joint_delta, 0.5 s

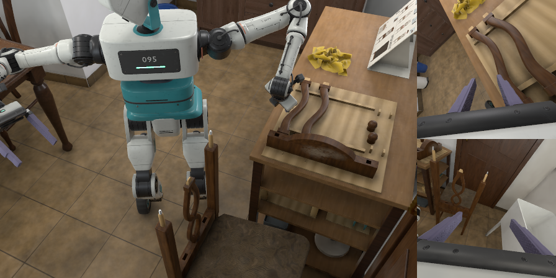R joints -40 75 56 112 -56 65 -64, 436 -347 1035, 52 67 -53, 85 -45 27, 128. L joints 55 114 -82 135 83 -100 -31, 70 498 858, -56 22 -80, 72 61 -33, 56. Torso joints 314. Base. Camera 1215 184 1880, -69 0 -73, 3 100 -3

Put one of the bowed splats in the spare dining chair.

L444478450506317487666500 B500500500
